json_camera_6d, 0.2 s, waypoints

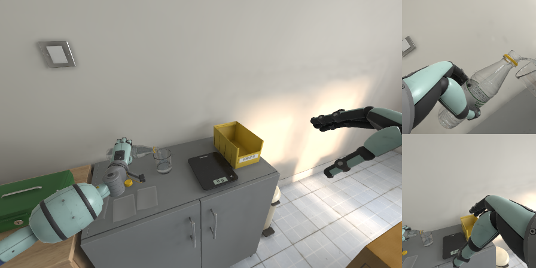R 233 18 319, -62 37 69, 22 -76 61, 96, tips 15 -12 123, 21 106 124, 4 106 125, -13 107 122. L -312 80 736, -22 15 96, 10 99 -13, 52, tips 16 -13 124, 21 -80 125, 4 -81 125, -12 -79 121. Camera 552, 0 -86 -50
{"right": {"position": [0.233, 0.018, 0.319], "rotation": [-0.749, -0.535, -0.390, 0.225, -0.760, 0.610], "gripper": 0.096, "thumb": [0.015, -0.012, 0.123], "index": [0.021, 0.106, 0.124], "middle": [0.004, 0.106, 0.125], "ring": [-0.013, 0.107, 0.122]}, "left": {"position": [-0.312, 0.080, 0.736], "rotation": [0.970, -0.064, 0.235, 0.096, 0.987, -0.127], "gripper": 0.052, "thumb": [0.016, -0.013, 0.124], "index": [0.021, -0.080, 0.125], "middle": [0.004, -0.081, 0.125], "ring": [-0.012, -0.079, 0.121]}}

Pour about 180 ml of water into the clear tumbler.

{"right": {"position": [0.233, 0.018, 0.319], "rotation": [-0.749, -0.535, -0.391, 0.225, -0.760, 0.609], "gripper": 0.096, "thumb": [0.015, -0.012, 0.123], "index": [0.021, 0.106, 0.124], "middle": [0.004, 0.106, 0.125], "ring": [-0.013, 0.107, 0.122]}, "left": {"position": [-0.312, 0.079, 0.734], "rotation": [0.970, -0.056, 0.239, 0.088, 0.988, -0.128], "gripper": 0.038, "thumb": [0.017, -0.038, 0.119], "index": [0.021, -0.067, 0.123], "middle": [0.004, -0.073, 0.124], "ring": [-0.012, -0.077, 0.122]}}
